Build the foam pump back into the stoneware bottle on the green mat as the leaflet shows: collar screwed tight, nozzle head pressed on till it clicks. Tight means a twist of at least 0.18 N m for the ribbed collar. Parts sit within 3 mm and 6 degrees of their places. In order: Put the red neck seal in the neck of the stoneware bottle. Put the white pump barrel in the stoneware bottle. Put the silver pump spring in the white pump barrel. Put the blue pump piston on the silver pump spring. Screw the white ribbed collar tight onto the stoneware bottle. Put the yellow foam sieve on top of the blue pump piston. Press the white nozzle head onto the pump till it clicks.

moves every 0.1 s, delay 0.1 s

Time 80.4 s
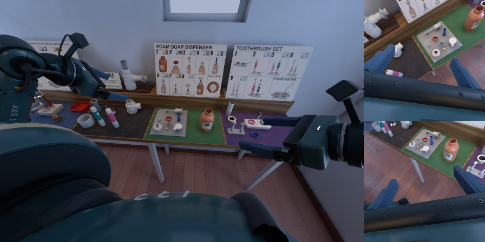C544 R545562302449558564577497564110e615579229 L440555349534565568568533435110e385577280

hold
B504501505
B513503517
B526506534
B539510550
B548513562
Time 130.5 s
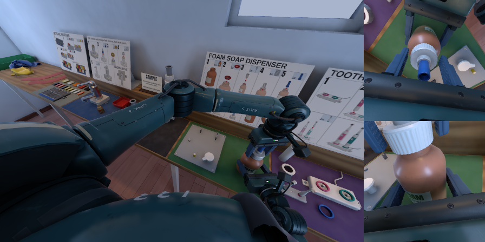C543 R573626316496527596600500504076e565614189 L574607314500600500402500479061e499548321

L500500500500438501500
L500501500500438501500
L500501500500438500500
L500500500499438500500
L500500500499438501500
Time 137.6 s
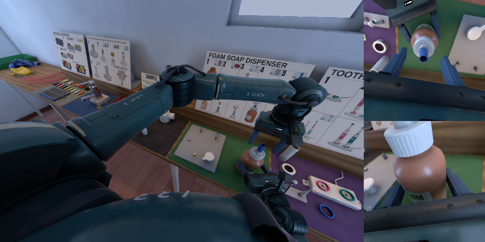C543 R573625316496527596600500504075e565614189 L573593314501600500410501544067e498540322

L478497521491463494500
L471507527488464491500e447519527
L466514529487464489500e439527525
L465516528487464488500e435528519
L464517523487465488500e433526512
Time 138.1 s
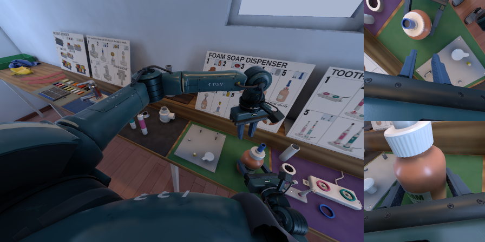C543 R573625316496527596600500504075e565614189 L560594326520597487404517478028e477545333

L463520518486465488500e431525505
L462521511486465488500
L461522505486465489500
L461523500486465489500
L463524498487464489500
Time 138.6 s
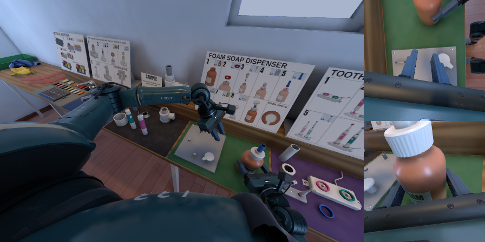C543 R573625316496527596600500504075e565614188 L540605333549586487441522422028e442558335

L466524497487466489500
L469524496488469489500
L470526496489472490500
L471528495490473491500
L475526495491477493500
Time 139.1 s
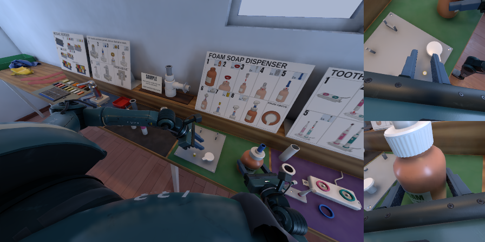C543 R573625316496527596600500504075e565614189 L523618331568573505497509400028e413565322

L482519496493483494500
L490511498496489496500
hold
L499502500
hold
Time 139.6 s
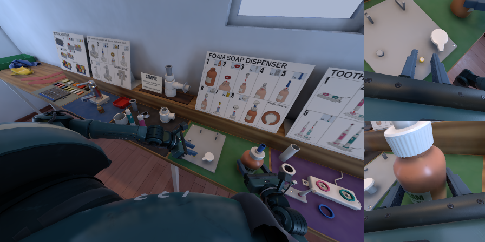C543 R573625316496527596600500504075e565614189 L516625329571569514519500402028e404569314

hold
hold
hold
L500501501
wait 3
L502504500
L504509500499500501500
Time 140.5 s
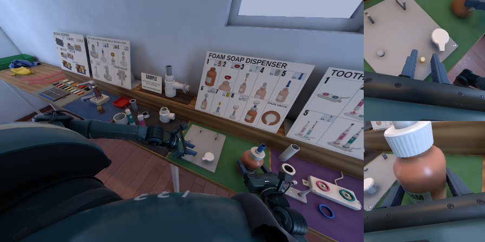C543 R573625316496527596600500504075e565614189 L516625329571569514519500402028e404569314

L505513500
L504514500
L503513500
L501510500
L500506501
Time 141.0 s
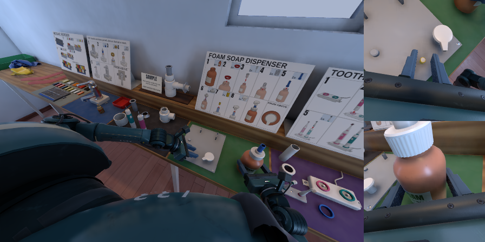C543 R573625316496527596600500504075e565614189 L518631329570570513519500402028e407573314

hold
hold
L500500500500500500472
hold
hold
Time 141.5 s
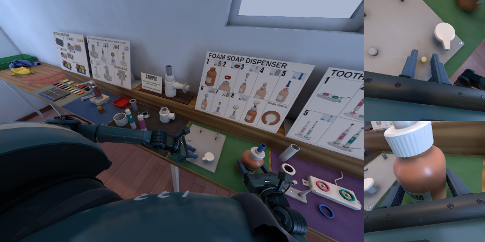C543 R573625316496527596600500504075e565614189 L518633329571570513519500402023e407573314

hold
hold
hold
L500499500
L501492500e500494504
L502483499
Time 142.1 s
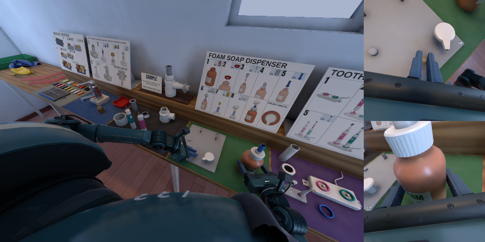C543 R573625316496527596600500504075e565614189 L517632329570570513519500402010e407573314

L507471498500501500500
L513463496
L525461494500502500500
L534463491500502500500
L541465489500502500500
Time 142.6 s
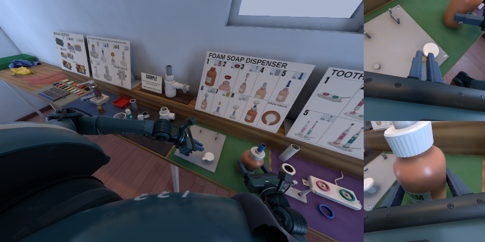C543 R573625316497527596600500504075e565614189 L525616327571570512517500402010e410570318

L542467488500502500500e544504521
L543467488500502500500
L542467488500502500500
L542467489
L542467489500502500500
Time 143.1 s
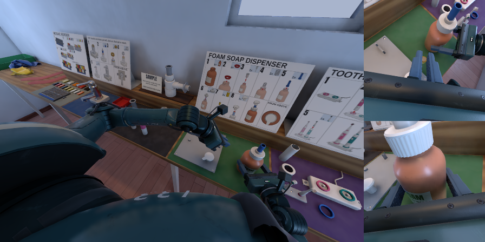C543 R573625316496527596600500504075e565614189 L547598321571570510514500401010e433572328

L542470488500502500500
L540473489500502500500
L538482490
L535490491500501499500
L528498492
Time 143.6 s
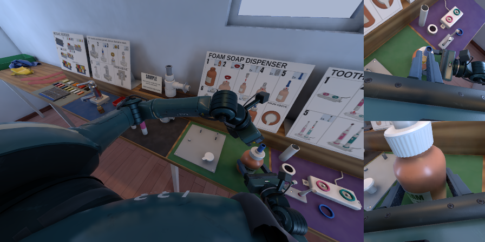C543 R573625316496527596600500504075e565614189 L568585315571570508511500401010e458568332

L520501495
L510502498
hold
L500500500
hold
L500501500
L499503501
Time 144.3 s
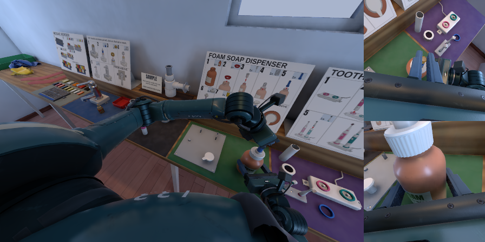C543 R573625316496527596600500504075e565614189 L576585313572569508511500401010e467568331

L499506501
L500507501
L500508501
L500508500e498500500
L500507500
